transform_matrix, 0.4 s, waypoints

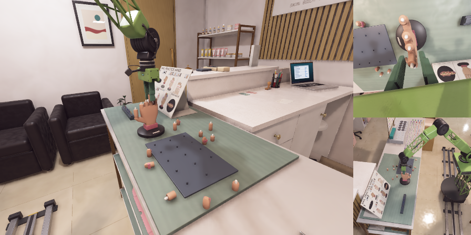R 901 262 171, 0 0 -100, 10 100 0, 33. Base. Camera 525 -340 362, 61 70 -37, 74 -67 -3
matrix: -0.995 0.098 -0.002 0.901 0.098 0.995 0.002 0.262 0.002 0.002 -1.000 0.171; gripper: 0.033
base: 0.000 0.000 0.000

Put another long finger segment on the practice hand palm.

matrix: -0.995 0.098 -0.002 0.921 0.098 0.995 0.001 0.253 0.002 0.001 -1.000 0.217
